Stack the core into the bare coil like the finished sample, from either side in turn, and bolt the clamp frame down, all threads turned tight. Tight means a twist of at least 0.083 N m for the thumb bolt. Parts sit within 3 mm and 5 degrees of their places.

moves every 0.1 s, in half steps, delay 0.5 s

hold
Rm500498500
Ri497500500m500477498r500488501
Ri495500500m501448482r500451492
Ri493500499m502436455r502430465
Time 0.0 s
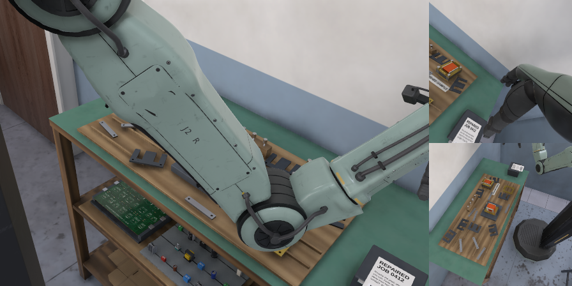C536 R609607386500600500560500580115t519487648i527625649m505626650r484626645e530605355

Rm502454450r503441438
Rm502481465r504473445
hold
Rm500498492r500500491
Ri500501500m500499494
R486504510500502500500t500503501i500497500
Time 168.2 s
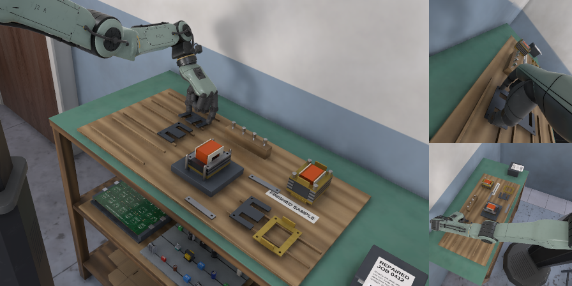C536 R505676531491599492574501432046t520511649i520600650m508552581r487548573e439595484

R499464498m500501499r500502499
R497464490502492499500
R498468484501486498500
R496472478501484498500
R494476477502480499500
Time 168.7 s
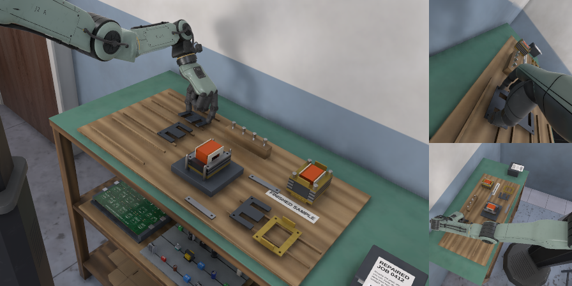C536 R504675531490599492574502433046t520511649i521600650m508553577r487550568e438596483

R492484471502474499500
R492488465501470498500
R492490463503470497500
R491488461506468498500
R492488455506462498500
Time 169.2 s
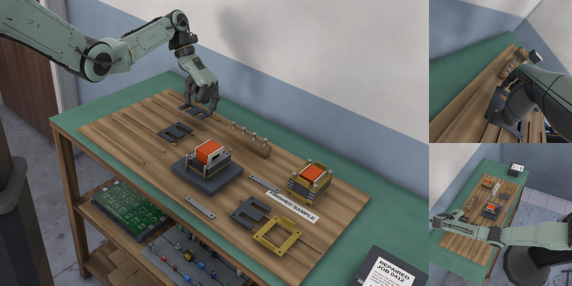C536 R504666528492599493581502442047t520511649i521600650m508554576r487552567e434607476

R491488451506456498500
R488486443506452498500
R487484437508446498500
R486484433508442500500
R485484431509442502500
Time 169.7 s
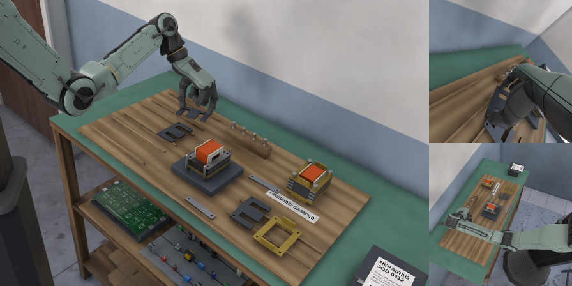C536 R502662518496600495595503469047t520511649i521600650m508554576r487552567e425622460

R487484431509442502500
R487482431509440502500
R488484435507442504500
R490496441505448505500
R493508450505456505500
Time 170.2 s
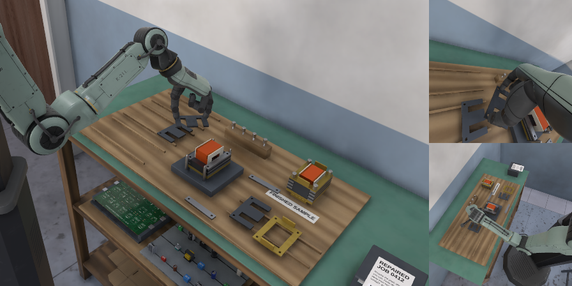C536 R498659503498600500599502514047t520511649i521600650m508554576r487552567e415633437

R495514468504472505500
R498516484501488504500
R501510496499496502500
hold
hold
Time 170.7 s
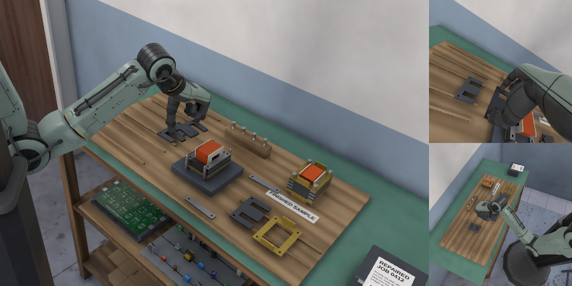C536 R494655484494600507574500568047t520511649i521600650m508554576r487552567e409637423

R499500498
R505506495
R509512489500502500500
R517512485
R520508482
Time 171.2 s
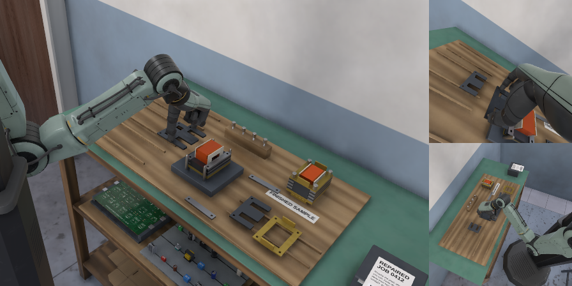C536 R494658481491599507567500575047t520511649i521600650m508554576r487552567e410637421

R520504482
R520502482
R520500482
R520500482
R519500485
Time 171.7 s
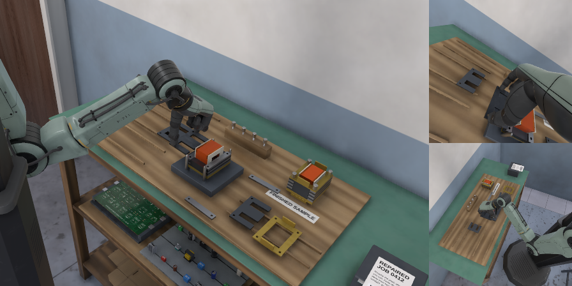C536 R497661478491599507567501574047t520511649i521600650m508554576r487552567e410637421

R517500485
R510500491
R505502496
hold
hold
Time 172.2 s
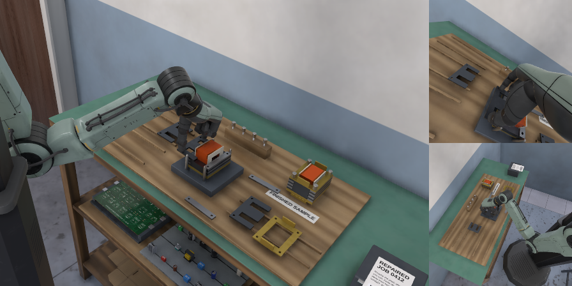C536 R502661473491599507567501574047t520511649i521600650m508554576r487552567e413636421

hold
R498502501t502527497i502473497m500500501r500499501
Rt501514499i500487499m500499506r500498505
Rt500499500i499502500m500500507r500499506
Rt500494500i499508500m500498510r500497509
Rt499492500i499509500m500500509r500498508
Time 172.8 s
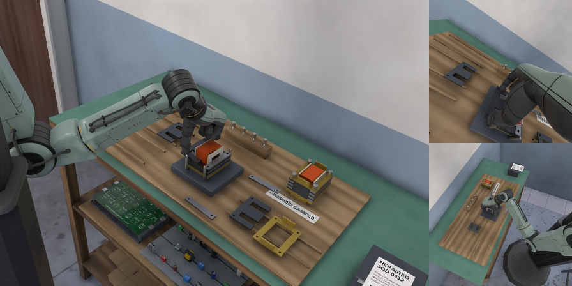C536 R504662471491599507567501574047t520511649i521600650m508554576r487552567e415636420

Rt499492499i499509499m500500506
Rt499500500i500501500
R498494501t500504500i500498500
R497486503t501514501i501487501m500500497r500500498
R496470499500506500500t502521499i502480500m500499496r500500496
R496458493500514500500t502521498i502479499
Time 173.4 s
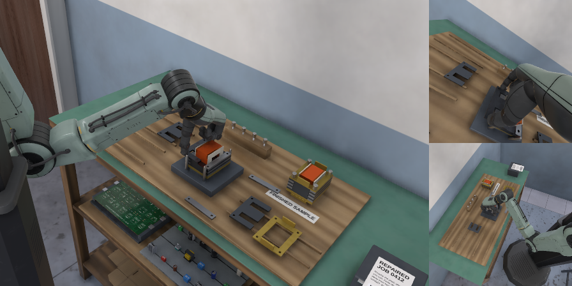C536 R504662471492599507567500574053t520507649i519606650m508552587r487548577e415636420

R498458478499528498500t499492499i499507499m500500503r500500502
R502468460499544498500
R504482447498556501500t499484501
R508494440498562501500i500505500
R510502437498564499500
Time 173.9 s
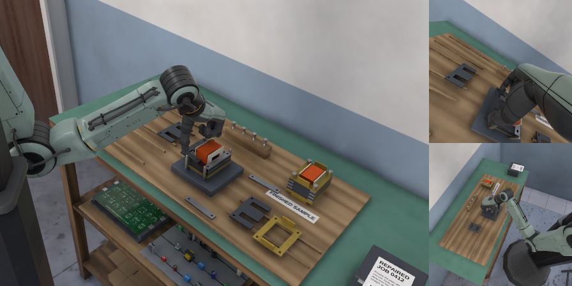C536 R503659471492599507569501573039t520516649i520597651m508552587r487548578e415636421

R508508438496566499500
R508518438496566499500
R508528438496564499500
R508540440496564501500
R508548440496566501500
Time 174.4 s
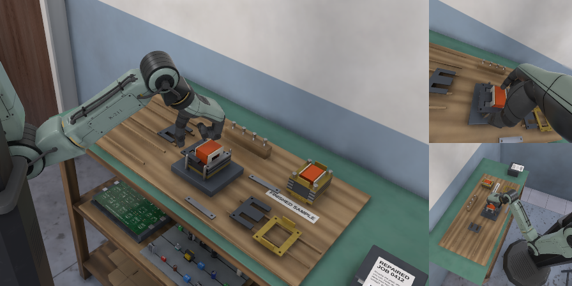C536 R504651460496599510593500536051t519508649i519604650m508552590r487548579e408637419

R509550442496564501500
R508546446496558499500
R505536459496544499500
R503524474498528501500
R503512487498514501500
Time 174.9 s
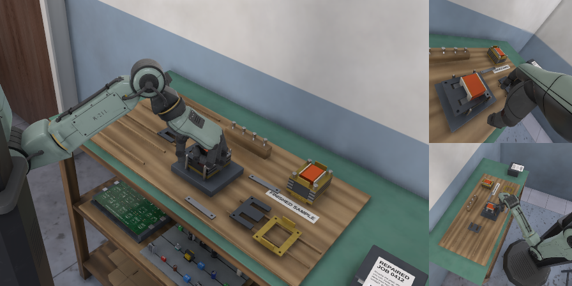C536 R506657442501600509597501475052t520508649i520604650m508552590r487548580e402638417

R501504496
hold
hold
R498514501
R500526500501498502500
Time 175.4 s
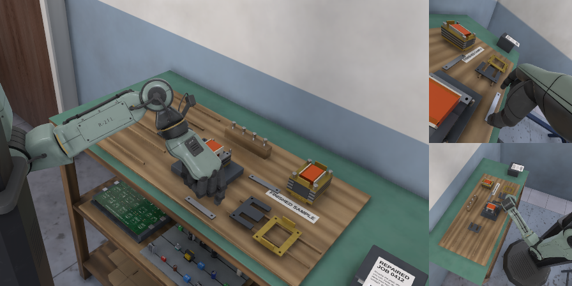C536 R508668430504600506575501433052t520508649i520604650m508552590r487548580e402638418

R499532498
R499530498502500501500
R498526501
R498518501
R500512500
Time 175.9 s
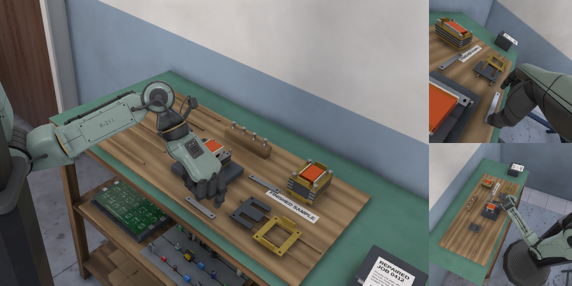C536 R508670429504600505573500432052t520508649i520604650m508552590r487548580e402638418

R500508500
hold
hold
Rt500504500i500496500
Rt500505500i500494500
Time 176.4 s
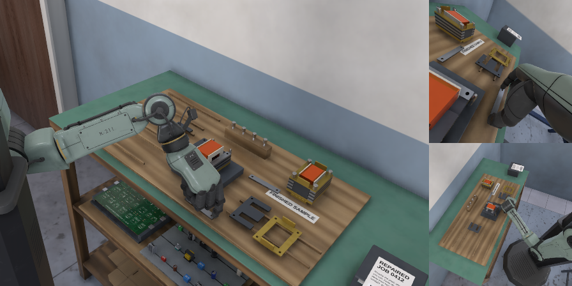C536 R508677429503600506574502432051t520508649i520604650m508552590r487548580e401638417

hold
Rt500505500i500494500
hold
Rt500499500i500494501
Rt500504500m500500499
Rt501515499i502484499m500500497r500500497
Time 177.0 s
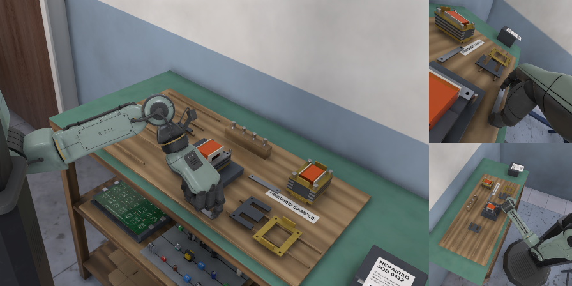C536 R508677429504600506574501432049t519510649i519603650m508552590r487548580e401638417

Rt501526497i503474497m500499496r500500496
Rt502530496i504470496m500500496
Rm500500496r500500497
Rm500500496r500500497
Rm500500496r500500497
Rm500500496r500501497
Rm500500496r500501497
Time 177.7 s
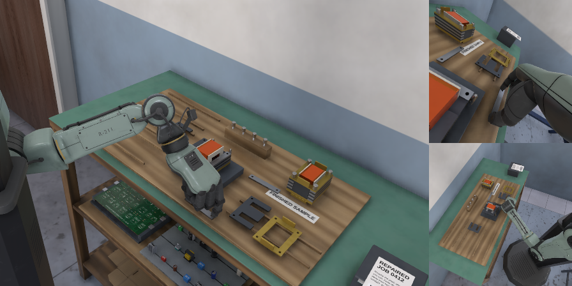C536 R508677429504600506574501432046t520512649i519601650m508552587r487548576e401638417

hold
R499504502m500501497r500501497
R499498502
R501492502
R501478502i502470495m500501499r500502499
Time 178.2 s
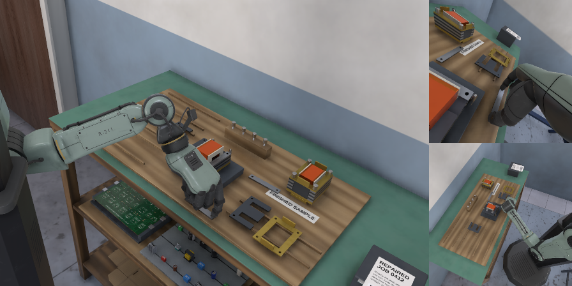C536 R508677429504600506574501432046t520512649i520601650m508552580r487549572e401638417

R499460502500496500500
R497444513500486500500
R494434531502470499500
R492430548504452499500
R489434559504438499500
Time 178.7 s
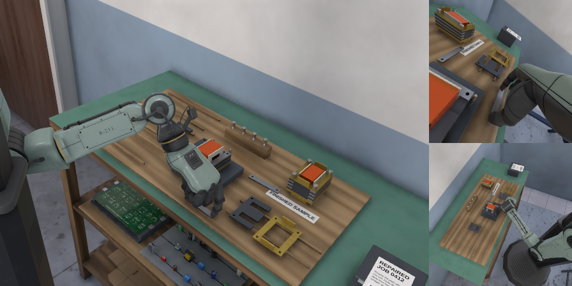C536 R508676429503600506574502432046t520512649i521600650m508553577r487550568e401638417

R487444566504432499500
R486458570506430498500
R488472570506430500500
R490486569506430500500
R490494569506428500500
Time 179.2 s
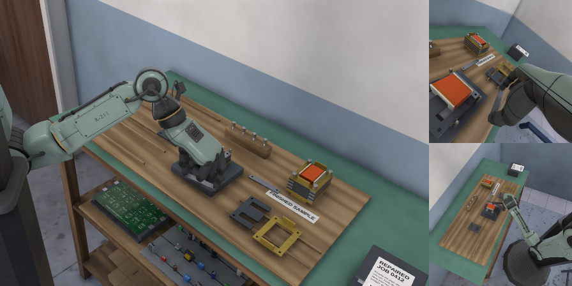C536 R507659438502600508590501456047t520511649i520600650m508554576r487552568e402638417

R488500570507428502500
R489508567507432502500
R488520563507438502500
R491526550505450503500
R494528533505468503500
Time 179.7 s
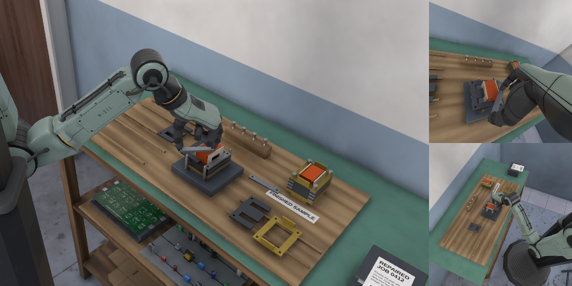C536 R503650457496599511597501522047t520511649i520600650m508554576r487552568e405638418

R498522515502484501500
R499510504
hold
hold
hold
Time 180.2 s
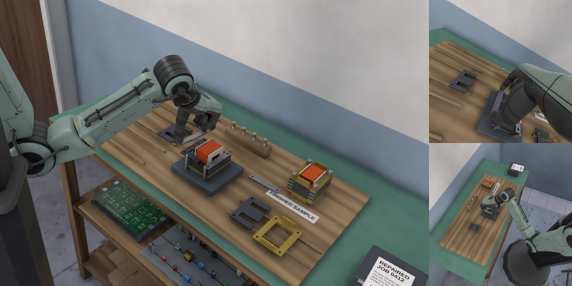C536 R500654473488599510570501571047t520511649i520600650m508554576r487552568e414636421

R509510493
R515518486
R518516483
R519510485
R512508491500500500500
R505504495
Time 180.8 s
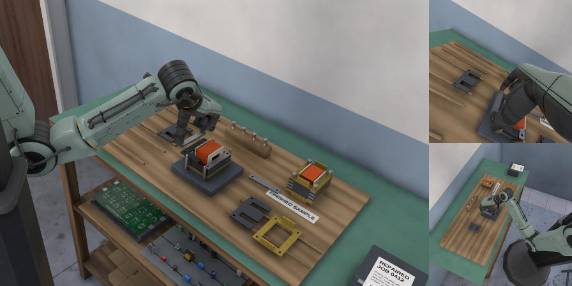C536 R500657475488599510567501574047t520511649i520600650m508554576r487552568e415636421

R501502498
hold
hold
R500502500t502527496i503473496m500500501r500499501
Rt501514499i501487499m500499506r500498505
